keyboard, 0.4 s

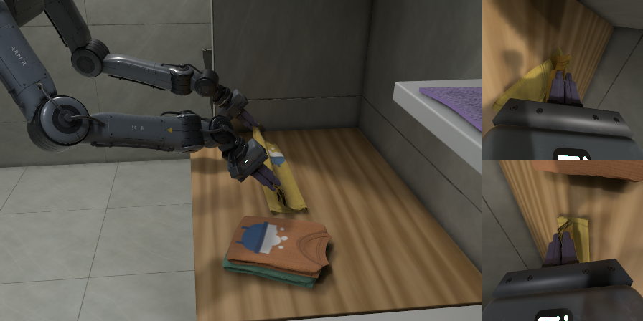R 84 599 1061, 70 71 8, -71 70 -8, 7. L 41 600 1448, 70 71 8, 70 -71 8, 6. Base. Camera 1484, 0 45 89, 100 0 0

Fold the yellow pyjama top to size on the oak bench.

R> a21 f21 s1 l4 L> a20 f20 s3 l3 x1
